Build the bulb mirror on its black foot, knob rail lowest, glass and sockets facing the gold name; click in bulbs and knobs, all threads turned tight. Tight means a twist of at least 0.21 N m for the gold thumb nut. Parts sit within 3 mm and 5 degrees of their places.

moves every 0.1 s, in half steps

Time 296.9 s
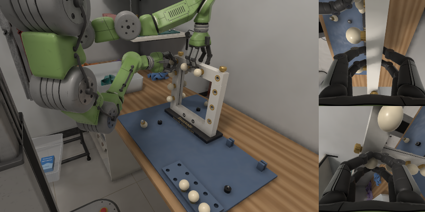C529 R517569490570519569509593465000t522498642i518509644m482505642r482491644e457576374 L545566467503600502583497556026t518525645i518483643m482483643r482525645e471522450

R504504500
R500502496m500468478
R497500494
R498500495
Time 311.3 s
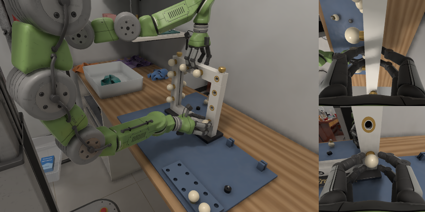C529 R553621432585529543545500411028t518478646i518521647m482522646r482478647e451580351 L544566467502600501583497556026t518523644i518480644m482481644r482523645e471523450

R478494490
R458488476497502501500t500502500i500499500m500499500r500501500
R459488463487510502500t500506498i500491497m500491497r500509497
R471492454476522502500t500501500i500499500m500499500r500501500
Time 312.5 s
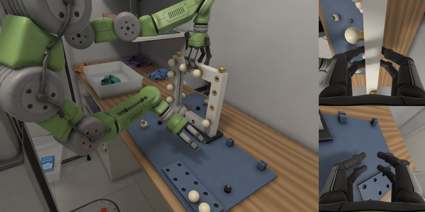C529 R539621395569566470513448415024t518480646i518520647m482520646r482480647e452572352 L544566467502600501583497556026t518523644i518480644m482481644r482523645e471523450

R491502422477518561500
R491502422485514563500
R492502420496508564500
R494502416502504565500
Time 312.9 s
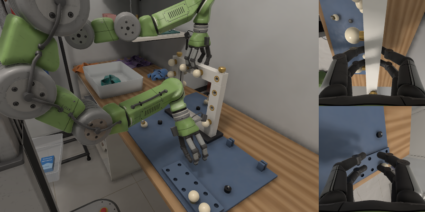C529 R536622377531585458529449419024t518480646i518520647m482520646r482480647e457567355 L544566467502600501583497556026t518523644i518480644m482481644r482523645e471523450

R494502416513500562500
R494502416523498561500
R491502417530496556500
R493504423533494548500
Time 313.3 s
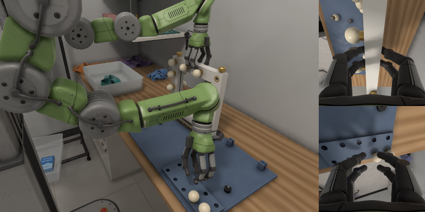C529 R533623360491596473548480414024t518480646i518520647m482520646r482480647e465561355 L544566467502600501583497556026t518523644i518480644m482480644r482523645e471523450

R495516444525496533500
R499524469514498517500
R500520488505498507500
hold
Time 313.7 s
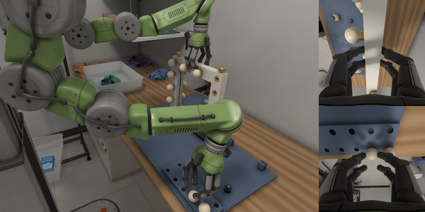C529 R532626352475596485551500414024t518480646i518520647m482520646r482480647e471559353 L544566467502600501583497556026t518523644i518480644m482481644r482523645e471523450

hold
hold
hold
Re497486501
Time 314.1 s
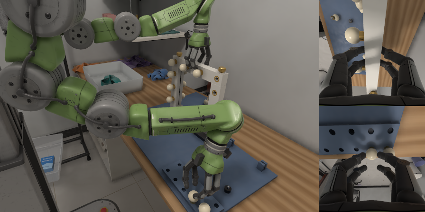C529 R532627352475596485552500414024t518480646i518520647m482520646r482480647e471559353 L544566467502600501583497556026t518523644i518480644m482481644r482523645e471523450

hold
hold
hold
R499518502
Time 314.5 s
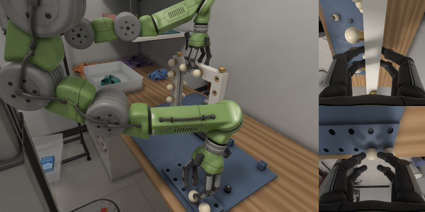C529 R532627352475596485552500414024t518480646i518520647m482520646r482480647e471559353 L544566467502600501583497556026t518523644i518480644m482481644r482523645e471523450

R497534501
R500536500
R502526501
R502514501
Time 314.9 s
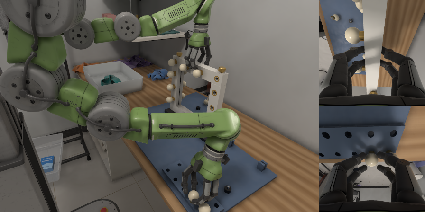C529 R531633351475596485552500414024t518480646i518520647m482520646r482480647e472561353 L545566467502600501583497556026t518523644i518480644m482480644r482523645e471523450

hold
hold
Rt500502500i500497500m500498500r500503500
Rt500508500i500495500m500492500r500505500
Rt500510500i500495500m500490500r500505500
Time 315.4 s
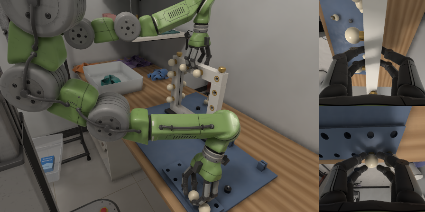C529 R531634351475596485552500414019t518483646i518518647m482518646r482482647e472562353 L544566467502600501583497556026t518523644i518480644m482481644r482523645e471523450

Rt500505500i500495500m500495500r500505500
Rt500499500i500495500m500501500r500505500
Rt500508497i500490496m500489496r500510496
Rt500525487i500469482m500466481r500531482
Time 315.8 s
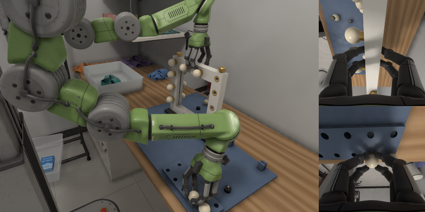C529 R531634351475596485552500414010t518487647i518513647m482514646r482486647e472562353 L545566466502600501583497556026t518523644i518480644m482481644r482523645e471523450

Rt500537476i500454464m500452462r500546464
Rt499537472i500453459m500453459r500545462
Rt498532477i500454462m500458464r500542466
Rt496524483i500458468m500464471r500536473
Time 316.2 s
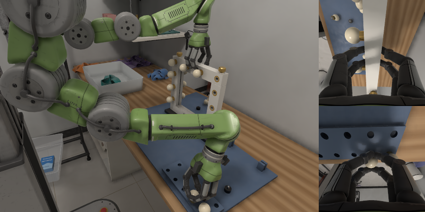C529 R531634351475596485552500414000t523499642i518510645m482503643r482494642e472562353 L545566466502600501583497556026t518523644i518480644m482481644r482523645e471523450

R501500503t495518488i500463475m500469477r500532479
Rt496510495i500468481m500474483r500528484
Rt497508496i500471484m500477486r500525487
Rt497506497i500474486m500480489r500522489
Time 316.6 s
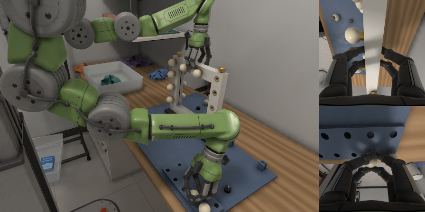C529 R531634351475596485552500414000t522502640i518510645m482503643r482493643e472562353 L545566466502600501583497556026t518523644i518480644m482481644r482523645e471523450

R499490502t497502500i500480491m500486493r500516493
R499466502t497499501i500485494m500491496r500511496
R501446507497500496500t497498502i500489496m500494498r500508498
R502438517495498493500t496498502i500492497m500497499r500506498
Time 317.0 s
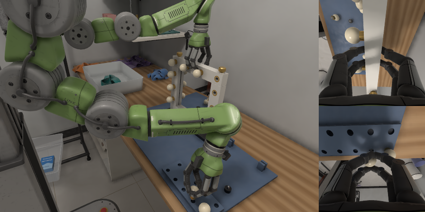C529 R532627352477596484552499414000t522499643i518510646m482503644r482491645e470559353 L545566466502600501583497556026t518523644i518480644m482481644r482523645e471523450

R503448539490496481500t496497502i500494498m500499500r500505499
R507464568482494462500t497494502i500495498m500502500r500504499
R507476589483494449500i500496499m500502501r500504499
R507478593488492443500t497494502i500497499m500503501r500504499
